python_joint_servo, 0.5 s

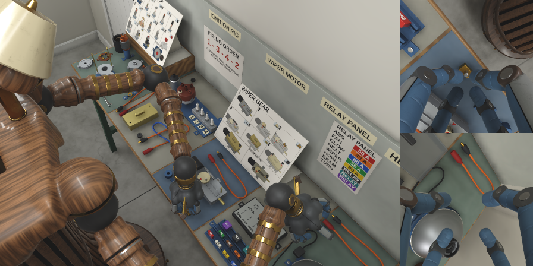R joints 85 69 -80 118 45 -88 112, 667 -584 219, 50 -29 -82, -4 -95 31, 70, tips 0 -44 178, 45 0 179, 0 45 179, -45 0 179. L joints -1 78 -100 110 -104 85 -61, 394 -205 66, -1 1 -100, -99 -10 1, 22, tips 0 21 179, 20 0 179, 0 -20 179, -20 0 179. Torso joints 375. Base. Camera 76 -760 1338, 35 51 -78, 81 -58 -1
right.servo_j([1.486, 1.199, -1.403, 2.065, 0.790, -1.541, 1.953])
right.gripper.move(0.070)
right.move_thumb(0.000, -0.044, 0.178)
right.move_index(0.045, 0.000, 0.179)
right.move_middle(0.000, 0.045, 0.179)
right.move_ring(-0.045, 0.000, 0.179)
left.servo_j([-0.020, 1.368, -1.739, 1.927, -1.817, 1.487, -1.062])
left.gripper.move(0.022)
left.move_thumb(0.000, 0.021, 0.179)
left.move_index(0.020, 0.000, 0.179)
left.move_middle(0.000, -0.020, 0.179)
left.move_ring(-0.020, 0.000, 0.179)
torso.move(0.375)
base.move(0.000, 0.000, 0.000)

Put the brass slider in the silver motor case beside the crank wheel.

right.servo_j([1.487, 1.199, -1.403, 2.066, 0.790, -1.540, 1.953])
right.move_index(0.045, 0.000, 0.178)
right.move_middle(0.000, 0.045, 0.178)
right.move_ring(-0.045, 0.000, 0.178)
left.servo_j([-0.019, 1.353, -1.759, 1.916, -1.837, 1.466, -1.074])
left.gripper.move(0.021)
left.move_middle(0.000, -0.021, 0.179)
